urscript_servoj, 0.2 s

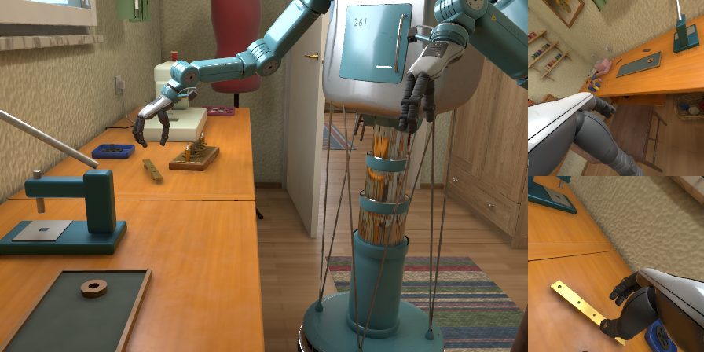R joints 16 38 -7 74 26 -51 21, 498 -481 95, 0 0 -100, 94 -35 0, 37, tips 15 21 124, 24 73 126, 7 73 125. L joints 7 39 -4 132 24 -94 36, 407 319 269, 0 0 -100, -98 -20 0, 96, tips 15 12 123, 21 -106 124, 4 -106 125. Torso joints 421. Base. Camera 1171 758 413, -64 -71 -29, -75 66 2
servoj([0.2803, 0.6592, -0.1305, 1.2914, 0.4532, -0.8874, 0.3708]) # right
rq_move(157) # right
set_thumb([0.015, 0.021, 0.124]) # right
set_index([0.024, 0.073, 0.126]) # right
set_middle([0.007, 0.073, 0.125]) # right
servoj([0.1284, 0.6846, -0.0677, 2.3084, 0.4161, -1.6444, 0.6355]) # left
rq_move(0) # left
set_thumb([0.015, 0.012, 0.123]) # left
set_index([0.021, -0.106, 0.124]) # left
set_middle([0.004, -0.106, 0.125]) # left
set_torso([0.421])
set_base([0.000, 0.000, 0.0000])

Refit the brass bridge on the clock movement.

servoj([0.3547, 0.5969, -0.1830, 1.0895, 0.4591, -0.7472, 0.2874]) # right
set_index([0.024, 0.073, 0.125]) # right
set_middle([0.007, 0.072, 0.125]) # right
servoj([0.1267, 0.6849, -0.0657, 2.3092, 0.4178, -1.6435, 0.6354]) # left
